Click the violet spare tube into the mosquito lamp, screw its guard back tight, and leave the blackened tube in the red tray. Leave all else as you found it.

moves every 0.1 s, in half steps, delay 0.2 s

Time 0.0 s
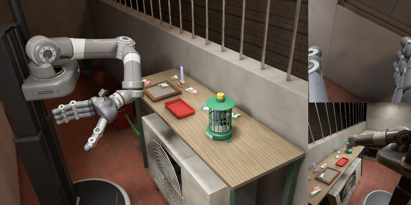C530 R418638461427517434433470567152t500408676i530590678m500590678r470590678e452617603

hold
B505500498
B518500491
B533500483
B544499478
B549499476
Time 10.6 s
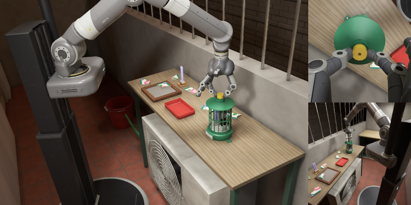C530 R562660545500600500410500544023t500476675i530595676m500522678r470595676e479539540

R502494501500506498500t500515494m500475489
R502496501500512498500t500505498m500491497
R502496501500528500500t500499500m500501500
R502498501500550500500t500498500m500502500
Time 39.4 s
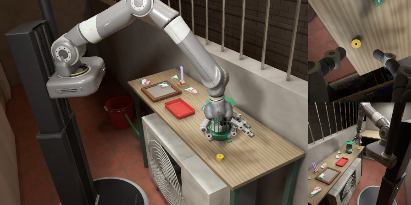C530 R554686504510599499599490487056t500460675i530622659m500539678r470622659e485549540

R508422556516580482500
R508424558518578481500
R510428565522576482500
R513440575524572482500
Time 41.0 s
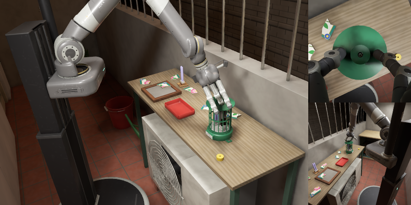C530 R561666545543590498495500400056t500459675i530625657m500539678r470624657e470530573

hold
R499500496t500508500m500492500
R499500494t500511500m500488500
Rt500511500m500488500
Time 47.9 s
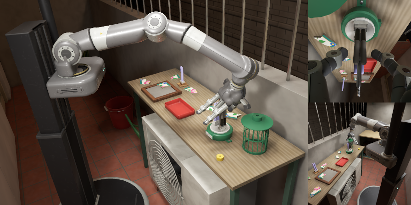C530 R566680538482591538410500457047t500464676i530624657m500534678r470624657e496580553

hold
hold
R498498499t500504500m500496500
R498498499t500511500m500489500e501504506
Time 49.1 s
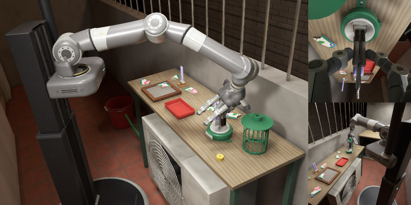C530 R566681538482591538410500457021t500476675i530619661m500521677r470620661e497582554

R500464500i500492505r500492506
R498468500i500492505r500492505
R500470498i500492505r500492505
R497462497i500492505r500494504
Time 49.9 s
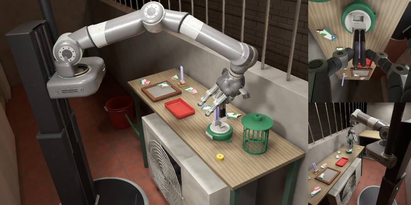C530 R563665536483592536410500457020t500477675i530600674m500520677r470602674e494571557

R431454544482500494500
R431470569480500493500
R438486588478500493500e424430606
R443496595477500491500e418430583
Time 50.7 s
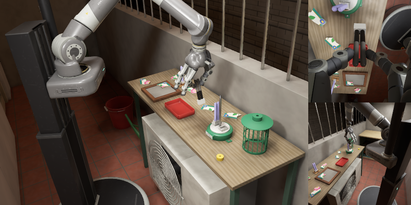C530 R537653562496599509410501457020t500477675i530595676m500520677r470599675e466534592

R456528596477500489500
R457534593479500491500
R459542591482500492500
R462548586482500492500
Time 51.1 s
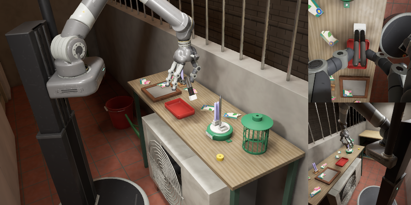C530 R528658583504600491410500457020t500477675i530595676m500520677r470599675e449534612

R466552577484500494500
R470552567488500495500
R479546547493498496500
R486538526
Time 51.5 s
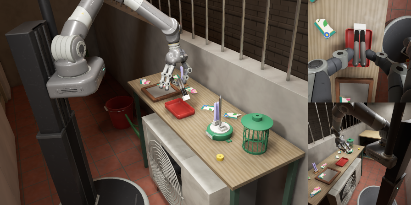C530 R520669601509597479409499458020t500477675i530595676m500520677r470599675e434544630

R495524512500500500500
hold
hold
hold
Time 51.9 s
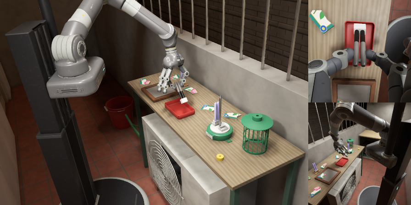C530 R517676607511596476410500457020t500477675i530595676m500520677r470599675e430552636

hold
hold
R498522500t500519492m500471487r500499500
R498546500t500516494m500475490
R500556500t500514495m500479492r500498500
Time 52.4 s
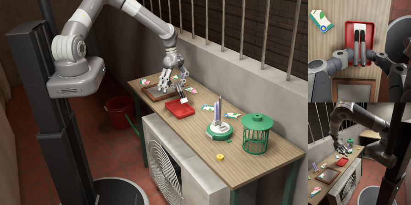C530 R517676607511597476410500457020t500477675i530595676m500520677r470599675e430552636

R500554500t500512496m500481493r500497501
R500546500t500511497m500483494
R500536500t500510497m500484494
R497530505502498500500t500510497m500485495
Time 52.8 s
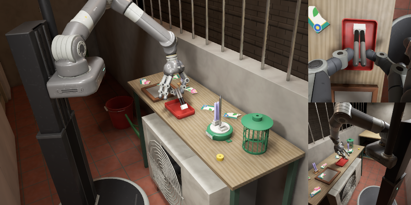C530 R517687607511597476410499457021t500477675i530595676m500521677r470596676e434559637

R496526507504498501500t500509497m500486495
R493522514507500502500
R492520517507500502500m500487495
R490522519507500502500
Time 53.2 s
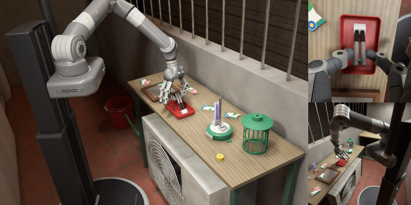C530 R517695608510597478410500457021t500476675i530595676m500521677r470595676e436562638

R490524519507500502500m500487496
R493526514507500504500
R493528512507500504500
R495528512507500504500
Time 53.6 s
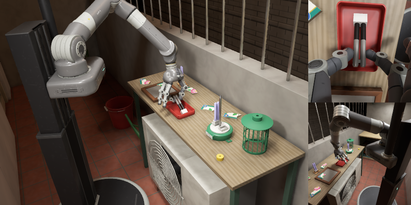C530 R515700612509598482410500457021t500476675i530595676m500521677r470595676e438563637

R494528510509500504500
R496528507509500502500
R497524505507500502500
R497514505
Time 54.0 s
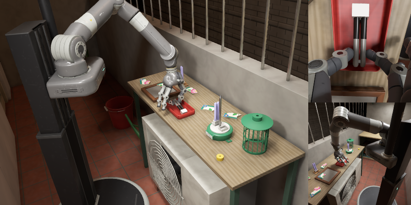C530 R513706615505599488410500457021t500476675i530595676m500521677r470595676e443565636

hold
hold
hold
R501500498
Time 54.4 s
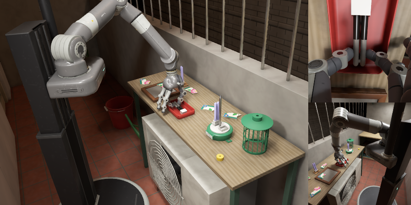C530 R513710616504599490410500457021t500476675i530595676m500521678r470595676e446566635

hold
R501500498
R501500498
hold
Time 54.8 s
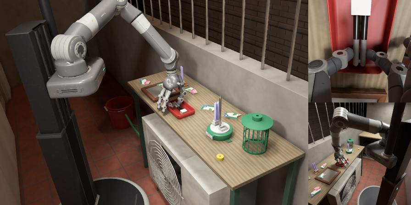C530 R513710616504599490410500457021t500476675i530595676m500521678r470595676e446566635

Rt500508498
hold
Rt500506498m500490497
Rt500502499m500497499
Rt500499500m500501500
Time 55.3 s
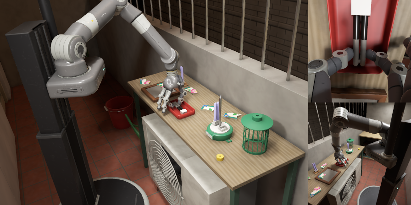C530 R513710615504599490410500457021t500476675i530595676m500521677r470595676e446566635

Rt500498500m500502500
Rt500497500m500503500
Rt500496500m500504500
R500496500t500496500i500511494m500504500r500511494
R500478498t500493500i500517491m500507500r500519489
R500456500i500517490m500506500r500520488
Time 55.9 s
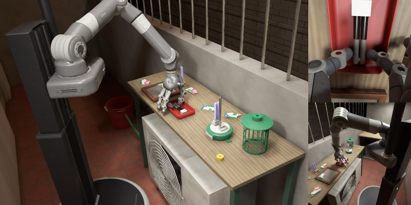C530 R513710615504599491410500457029t500473675i530595676m500525678r470595676e446566634

R501438510500494498500i500515490r500518488
R503430522501484498500i500513490r500511492
R509428543501474496500i500510492r500507494
R514430564502464493500i500506495
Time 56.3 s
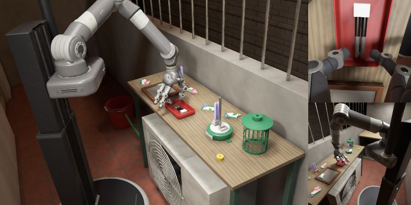C530 R513701616505599491411501455041t500467676i530614666m500532678r470617663e443560634

R514436579502454491500i500503497
R515440583499450490500r500502499
R517444582499446486500t500499500i500501499
R517448584499444486500
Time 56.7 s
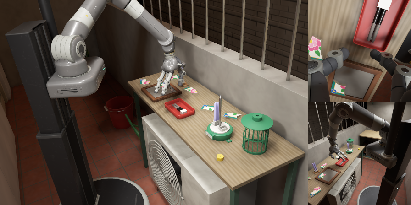C530 R516685629512599495426506433043t500466676i530623658m500532678r470624658e435549632

R516454587496444484500i500501500
R517460591496444483500
R518468595494444483500r500502498
R520478596492448484500
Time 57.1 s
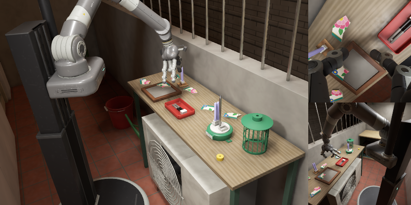C530 R520674648524597500462510408043t500465676i530625656m500532678r470623658e429543631

R521492598492452484500
R518502596492458484500
R515518585494466485500r500503497
R513532569495474489500
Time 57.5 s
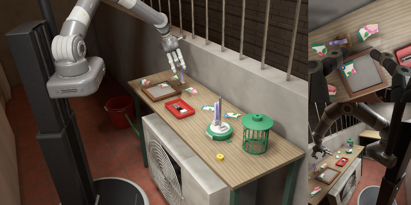C530 R524669670535594506503506400044t500465676i530625657m500532678r470623659e427546634

R510538539498486492500
R504534516501494496500
R501520504
hold
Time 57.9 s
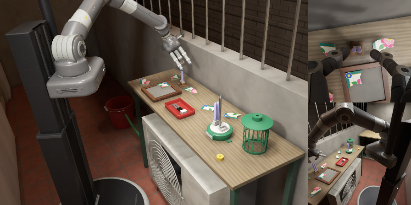C530 R527675685541591509524499403044t500465676i530625657m500532678r470622659e427557639

hold
hold
hold
hold
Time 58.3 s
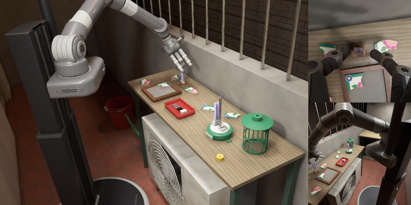C530 R528677686541590510525500403044t500465676i530625657m500532678r470622659e428558639

R498498500
hold
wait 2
R502516500
R502532501
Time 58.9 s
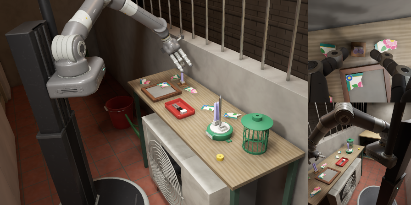C530 R527677686541590510524500403044t500465676i530625657m500532678r470622659e428558639

R502542501
R502542500
R500536500
R500528500t500503500m500496500r500502498
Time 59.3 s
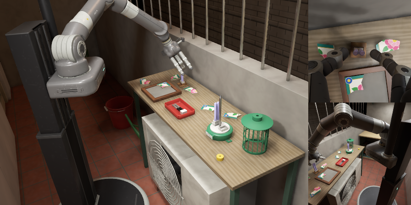C530 R528683686541591510524500403044t500465676i530625657m500532678r470622659e429562640

R500516500t500511500m500488500
Rt500511500
Rt500511500m500494500
Rt500504500m500495500
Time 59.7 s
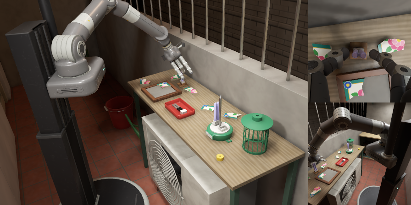C530 R528689686541591510524500403036t500468676i530625657m500528678r470622660e431566641

Rt500503499m500492498
Rt500510496i500496503m500478491r500499500
Rt500519492i500492506m500467484r500496503
R500496498t500522490i500493506m500466483r500493505
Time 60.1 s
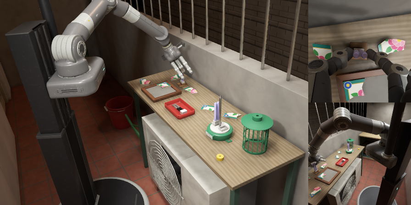C530 R528689686541590510524500403023t500475676i530625657m500522679r470621660e431566641

R500482498t500523490i500492506m500466483r500495504
R500468500i500492506r500497502
R500460500t500522491i500492506r500499501
R500462500i500492505
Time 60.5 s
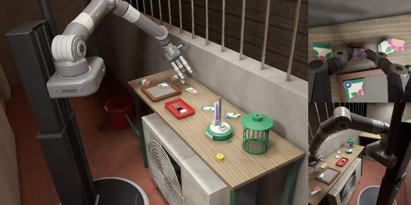C530 R528688686541590510524500403020t500477675i530617664m500520677r470610669e430565641

R500476500i500492505r500497502
Ri500494504r500498501
Ri500494503
Ri500496502r500499501
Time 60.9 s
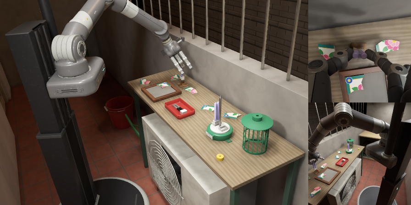C530 R528680686541590510524500403020t500477675i530606671m500520677r470609670e429560640

R500496498r500496502
R500474494499496502500i500497501r500497502
R505450486497492503500
R514434464497488503500i500497501r500498501
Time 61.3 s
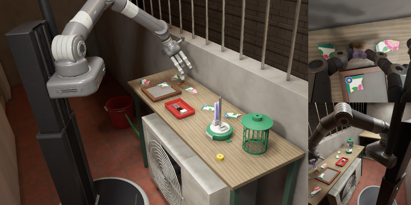C530 R528680686541590510524500403020t500477675i530600674m500520677r470606671e429560640

R523428443495482503500i500496501r500499500
R530434424495478505500
R534448413496476507500r500498501
R537458408494474508500r500496502
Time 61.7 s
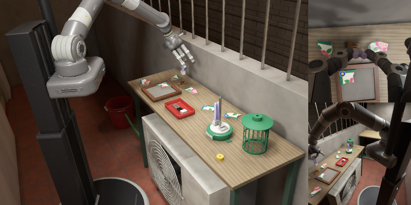C530 R531667679539592512534498406020t500477675i530596676m500520677r470602673e432548633

R538466406493472506500
R536472406495470505500
R538476406496468507500r500498501
R538480404496468507500
